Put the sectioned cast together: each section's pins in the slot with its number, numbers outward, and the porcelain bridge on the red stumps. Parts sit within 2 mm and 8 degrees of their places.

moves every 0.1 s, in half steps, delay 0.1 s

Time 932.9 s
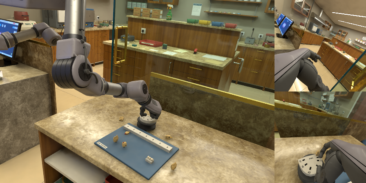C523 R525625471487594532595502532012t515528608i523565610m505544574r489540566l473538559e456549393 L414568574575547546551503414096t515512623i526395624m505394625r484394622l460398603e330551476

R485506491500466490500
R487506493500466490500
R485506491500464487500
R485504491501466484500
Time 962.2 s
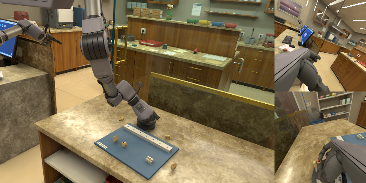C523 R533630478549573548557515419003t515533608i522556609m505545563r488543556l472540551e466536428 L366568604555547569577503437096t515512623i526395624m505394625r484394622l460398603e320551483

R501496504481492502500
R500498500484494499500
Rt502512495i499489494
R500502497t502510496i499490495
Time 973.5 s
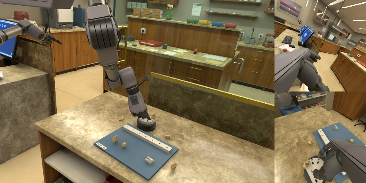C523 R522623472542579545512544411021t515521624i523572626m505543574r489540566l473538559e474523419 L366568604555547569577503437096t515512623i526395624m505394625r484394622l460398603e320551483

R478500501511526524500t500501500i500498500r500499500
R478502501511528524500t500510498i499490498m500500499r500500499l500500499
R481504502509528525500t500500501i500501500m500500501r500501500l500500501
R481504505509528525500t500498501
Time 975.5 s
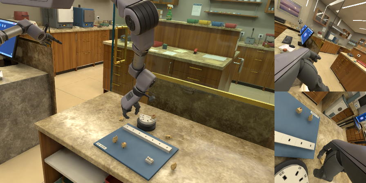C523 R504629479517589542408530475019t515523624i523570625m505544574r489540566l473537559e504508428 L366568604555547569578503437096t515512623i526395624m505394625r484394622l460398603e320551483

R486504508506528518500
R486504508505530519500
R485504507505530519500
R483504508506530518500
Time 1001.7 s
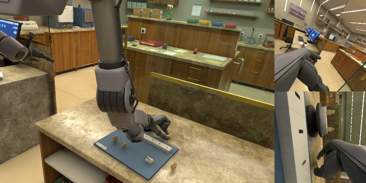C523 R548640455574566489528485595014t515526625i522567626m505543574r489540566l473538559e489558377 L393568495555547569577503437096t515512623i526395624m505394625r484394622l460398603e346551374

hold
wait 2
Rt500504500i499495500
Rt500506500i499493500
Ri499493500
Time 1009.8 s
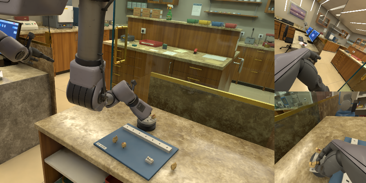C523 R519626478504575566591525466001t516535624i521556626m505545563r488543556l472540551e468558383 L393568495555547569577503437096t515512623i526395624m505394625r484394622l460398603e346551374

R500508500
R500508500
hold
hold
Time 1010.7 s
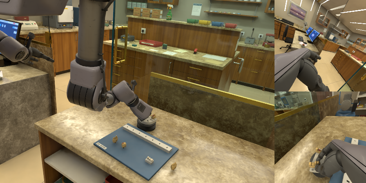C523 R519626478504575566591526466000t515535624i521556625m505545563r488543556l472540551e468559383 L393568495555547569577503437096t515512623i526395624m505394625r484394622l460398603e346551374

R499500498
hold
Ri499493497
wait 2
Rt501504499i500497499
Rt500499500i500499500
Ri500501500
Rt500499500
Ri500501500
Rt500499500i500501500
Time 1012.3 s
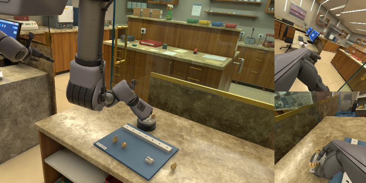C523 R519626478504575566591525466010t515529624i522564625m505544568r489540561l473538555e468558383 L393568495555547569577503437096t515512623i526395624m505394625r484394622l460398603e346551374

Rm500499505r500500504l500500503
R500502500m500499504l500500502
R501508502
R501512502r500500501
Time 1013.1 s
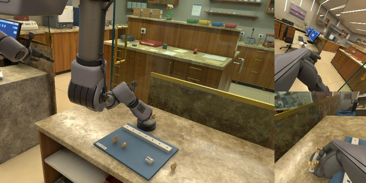C523 R519628478504575566591525466010t515528625i522564626m505543574r489540566l473538559e469558384 L393568495555547569577503437096t515512623i526395624m505394625r484394622l460398603e346551374

Rt500503500i500498500
Rt500507500i500495500
Ri500495500
Rt500504500i500494500
Rt500507498i499494498r500500499
Rt501515494i499488494m500500497r500500497l500500498
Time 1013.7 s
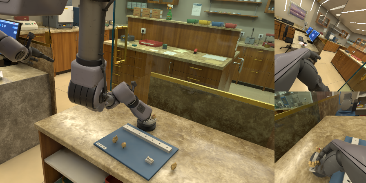C523 R519628479504575566591525466003t515533625i521559626m505543574r489540566l473538559e469558384 L393568495555547569577503437096t515512623i526395624m505394625r484394622l460398603e346551374

Rt501517494i499487494
Rt502515495m500500497r500500497l500500497
Rt503517493i499484493m500500497r500500497
Rt504519493i499483493m500500497l500500498
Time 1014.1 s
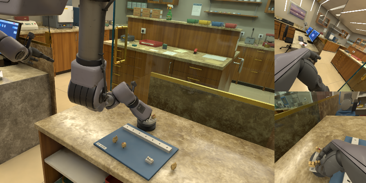C523 R519628479504575566591526466001t514535624i521558625m505543571r489540563l473538557e469558384 L393568495555547569577503437096t515512623i526395624m505394625r484394622l460398603e346551374

Rt504521492i499481492m500500497r500500497l500500498
Rm500500497r500500497l500500498
Rt504521492i498480491m500500497l500501498
R500500500t504522491m500500497r500501498l500501498
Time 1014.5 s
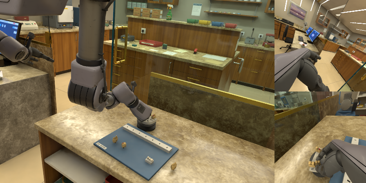C523 R519628479504575566591526466000t514535624i521557625m505544567r489540559l473538554e469558384 L393568495555547569577503437096t515512623i526395624m505394625r484394622l460398603e346551374

R497502500499504498500t505523491i498479490m500500497r500501498l500501498
R494504499499508496500m500501498l500501498
R494510499499508496500r500501499
R495514496500506497500t506525489i498477488m500501499l500501499
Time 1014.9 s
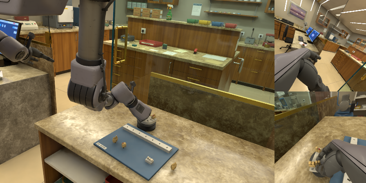C523 R519628479507575566590524463000t514535624i521557625m505544563r488541557l472539552e468558385 L393567495555547569577503437096t515512623i526395624m505394625r484394622l460398603e346551374

R495518494t506527489i498476488r500502499l500501499
R495518491
R495518491
R495518491
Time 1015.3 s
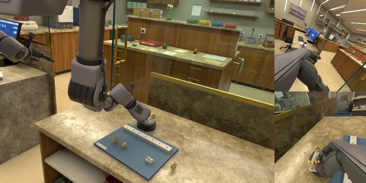C523 R519630479509574566589523462000t514535624i521557625m505545563r488543556l472540551e468558386 L393567495555547569577503437096t515512623i526395624m505394625r484394622l460398603e346551374

hold
Rt504527488
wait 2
R494514492
R495510494
R498504497
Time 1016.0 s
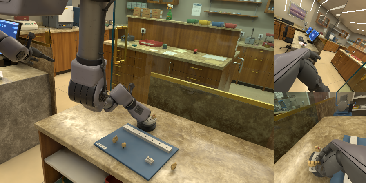C523 R519630479510574567589523462000t514535624i521556625m505545563r488543556l472540551e468558386 L393568495555547569577503437096t515512623i526395624m505394625r484394622l460398603e346551374

R499500498
R498498501
R500496500
hold
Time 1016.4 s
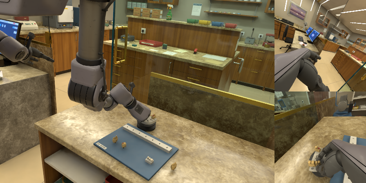C523 R519629479509575566589523461000t512536623i521557625m505545563r488543556l472540551e468558386 L393568495555547569577503437096t515512623i526395624m505394625r484394622l460398603e346551374

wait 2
Rt504513496i499487495
Rt501500500i500499500
Rt500499500i500501500
hold
Rt500500499i500500499
Ri500501500
Rt500496500i500505500m500500501
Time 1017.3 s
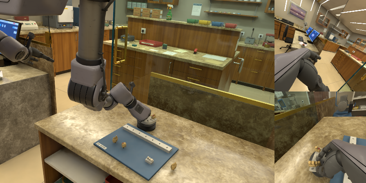C523 R519629479509575566589523461004t512533623i521559625m505545563r488543556l472540551e468558386 L393567495555547569577503437096t515512623i526395624m505394625r484394622l460398603e346551374

Rt502492500i501509500m500499505r500498504l500499504
Rt503492501i501507500m500500506r500497506l501497505
Rt502496501i500503501m500500506r500498508l501498506
Rt502499501m500500506l500499505
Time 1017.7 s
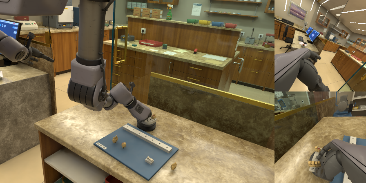C523 R519629479509575566589523461014t514526624i522567625m505544568r489541560l473538555e468558386 L393568495555547569577503437096t515512623i526395624m505394625r484394622l460398603e346551374

Rm500499505r500500504
R499496498m500499504l500500502
R500488497500498500500l500500501
R500478493501494502500m500500501r500500501
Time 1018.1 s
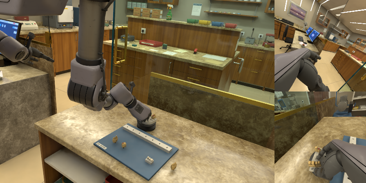C523 R519628479509575566589523461014t515526625i522566626m505543574r489540565l473538559e468558386 L393568495555547569577503437096t515512623i526395624m505394625r484394622l460398603e346551374

R501470489502492503500
R501470484501486502500
R500478480499478498500
R497486477496470498500
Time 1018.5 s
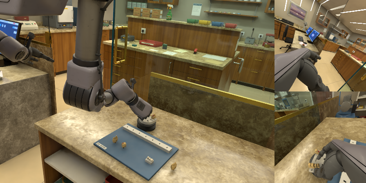C523 R519623476503574567592524469014t515526625i522566626m505543574r489540566l473538559e467559380 L393568495555547569577503437096t515512623i526395624m505394625r484394622l460398603e346551374

R498494474493468498500
R499498476495466496500
R498500474494466495500
R496500475494466495500
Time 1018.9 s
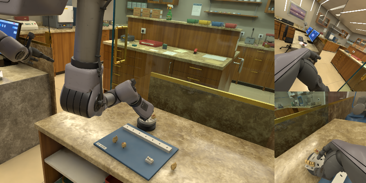C523 R517622471489577563597522490014t515526625i522566626m505543574r489540566l473538559e468559372 L393567495555547569577503437096t515512623i526395624m505394625r484394622l460398603e346551374

R495500476494466495500
R496502475494466495500
R495502474494466495500
R496502475494466495500
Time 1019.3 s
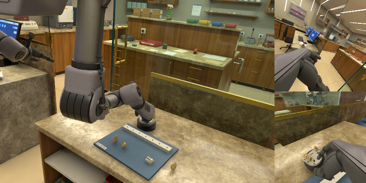C523 R516622465478581555597518513014t515526625i522566626m505543574r489540566l473538559e470558364 L393568495555547569577503437096t515512623i526395624m505394625r484394622l460398603e346551374

R495502476496466495500
R495502476496466495500
R493504475495466494500
R492502476495466494500
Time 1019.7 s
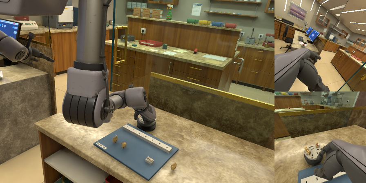C523 R514623460468583545592515536014t515526625i522566626m505543574r489540566l473538559e474557358 L393568495555547569577503437096t515512623i526395624m505394625r484394622l460398603e346551374

R493504475495466494500
R493504475495466494500
R493504475497466492500
R492502476498466494500
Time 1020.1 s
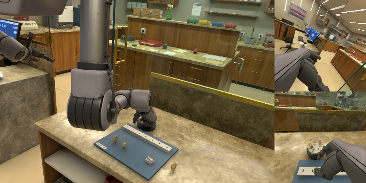C523 R512623454463586534581512557014t515526625i522566626m505543574r489540566l473538559e478556353 L393568495555547569577503437096t515512623i526395624m505394625r484394622l460398603e346551374

R492504476496466495500
R493504478496466495500
R493504475497464492500
R493502475498464494500
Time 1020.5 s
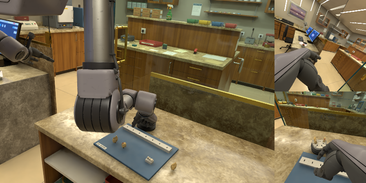C523 R510624449460589523566511574014t515526625i522566626m505543574r489540566l473538559e483555348 L393568495555547569577503437096t515512623i526395624m505394625r484394622l460398603e346551374

R491504475498464494500
R491504475498464494500
R491504475498464494500
R493504475496464495500
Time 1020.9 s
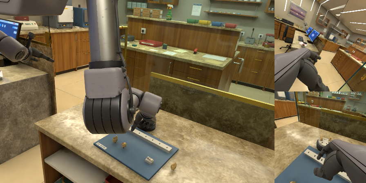C523 R509625443460591511545509589014t515526625i522566626m505543574r489540566l473538559e488553345 L393568495555547569577503437096t515512623i526395624m505394625r484394622l460398603e346551374

R492504476498464497500
R491504475499464496500
R492504473499464496500
R492504473499464496500
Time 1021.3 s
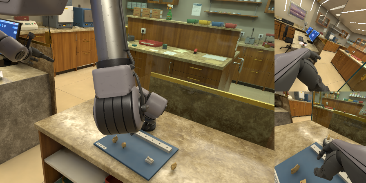C523 R507626438462592500521509597014t515526625i522566626m505543574r489540566l473538559e494551343 L393568495555547569577503437096t515512623i526395624m505394625r484394622l460398603e346551374

R492504473499462496500
R491506475499464496500
R493506475500466497500
R494504479500472497500
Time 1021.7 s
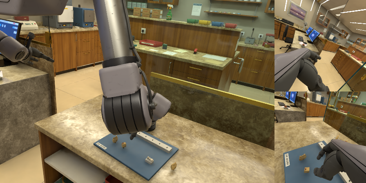C523 R505627432466594490496509599014t515526625i522566626m505543574r489540566l473538559e498550342 L393568495555547569577503437096t515512623i526395624m505394625r484394622l460398603e346551374

R496502485499480498500
R497500492500488500500
hold
hold
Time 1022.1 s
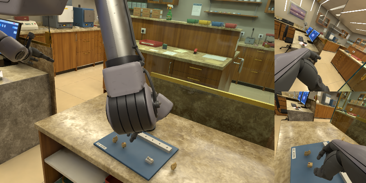C523 R504628429468594486483509598014t515526625i522566626m505543574r489540566l473538559e500549342 L393568495555547569577503437096t515512623i526395624m505394625r484394622l460398603e346551374

hold
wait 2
R494506499
R486512498
R478520497500500497500
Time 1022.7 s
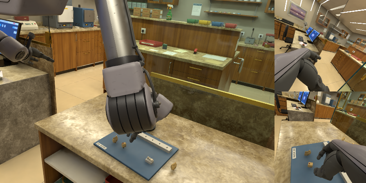C523 R504628429468594486483509598014t515526625i522566626m505543574r489540566l473538559e500549342 L393568495555547569577503437096t515512623i526395624m505394625r484394622l460398603e346551374

R472526496
R476530495
R482528496500498500500
R493520498
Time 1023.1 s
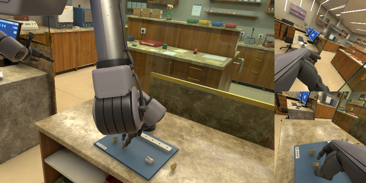C523 R499634428469594486483509598014t515526625i522566626m505543574r489540566l473538559e494551343 L393568495555547569577503437096t515512623i526395624m505394625r484394622l460398603e346551374

R497512500
R500506500
hold
R500500500
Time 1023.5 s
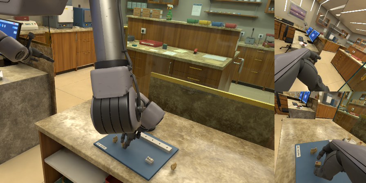C523 R498636428469594486483509598014t515526625i522566626m505543574r489540566l473538559e492552345 L393568495555547569577503437096t515512623i526395624m505394625r484394622l460398603e346551374

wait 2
Rt500504500i500495500
Rt500506500i499494500
Ri499493500
Rt500505500i500494500
Rt500505500
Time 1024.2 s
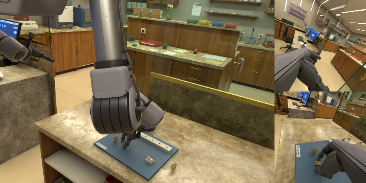C523 R498636428469594486483509598006t515531625i522561626m505543574r489540566l473538559e492552345 L393568495555547569577503437096t515512623i526395624m505394625r484394622l460398603e346551374

Rt500505500
Rt500505498i499492497m500500499r500500499
Rt501510496i499487494m500500497r500500497l500500498
Rt501509496i499488495
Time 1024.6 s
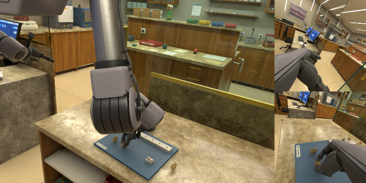C523 R498636428469594486483509598002t515533625i521558626m505543574r489540566l473538559e492552345 L393568495555547569577503437096t515512623i526395624m505394625r484394622l460398603e346551374

Rt502511496m500500497r500500497l500500497
Rt504515495i499487495m500500497r500500497
Rt504516495m500500497l500500498
R500498500i499486494m500500497r500500497l500500498
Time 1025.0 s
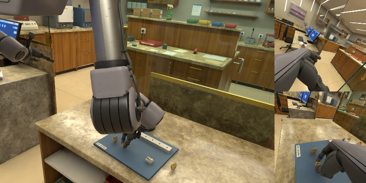C523 R498636428469594486483509598001t513533624i521556625m505543570r489540562l473538556e492552345 L393568495555547569577503437096t515512623i526395624m505394625r484394622l460398603e346551374

R500496500m500500497r500501497l500500498
R500490500
R502482503m500500497r500501497l500501498
R507476512500498500500
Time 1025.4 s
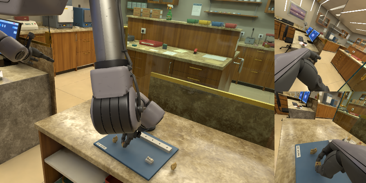C523 R498635428469594486483509598001t514534624i521556625m505544567r488541558l473538554e492552344 L393568495555547569577503437096t515512623i526395624m505394625r484394622l460398603e346551374

R514474525500496500500
R522476539500494500500m500501498r500501499l500501498
R530482552500492500500
R535486562498490501500
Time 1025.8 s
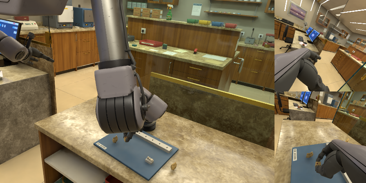C523 R501630433470594485480509598001t514534624i521556625m505544564r488542556l473539552e496552346 L393568495555547569577503437096t515512623i526395624m505394625r484394622l460398603e346551374

R537486568497490500500
R537486565499490498500
R537486565500490500500
R539486564500490500500
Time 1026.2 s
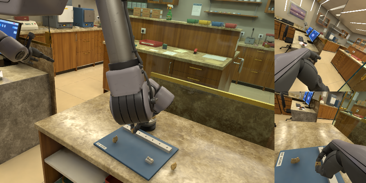C523 R508627445471594482473510596002t514534624i521556625m505545563r488543556l472539551e501554361 L393568495555547569577503437096t515512623i526395624m505394625r484394622l460398603e346551374

R538484566500490500500t505515495l500501500
R536484566500490500500
R536482566500490500500
R536482566499490498500
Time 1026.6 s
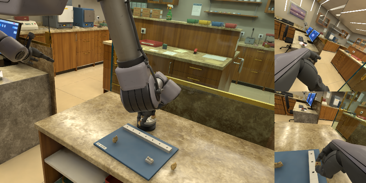C523 R516624459472594480466510594002t514533624i521556625m505545563r488543556l472540551e506554377 L393568495555547569577503437096t515512623i526395624m505394625r484394622l460398603e346551374

R534480567499490498500
R530480565500490500500
R526482561500492500500
R521486550500494500500
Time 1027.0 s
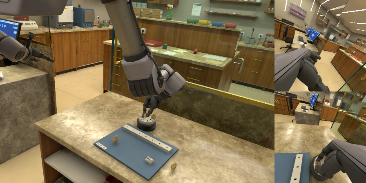C523 R523620472473594478460510591002t514533624i521556625m505545563r488543556l472540551e510550395 L393567495555547569577503437096t515512623i526395624m505394625r484394622l460398603e346551374

R511490537
R505494519500498500500
R500498507
hold
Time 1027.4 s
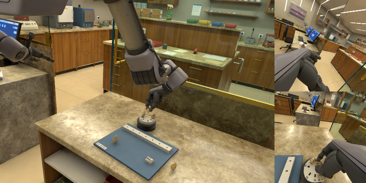C523 R526618480474594477457510590002t514533624i521556625m505545563r488543556l472540551e511546406 L393568495555547569577503437096t515512623i526395624m505394625r484394622l460398603e346551374

hold
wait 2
R504508492502502499500
R508518484500504497500
R511528474499504498500
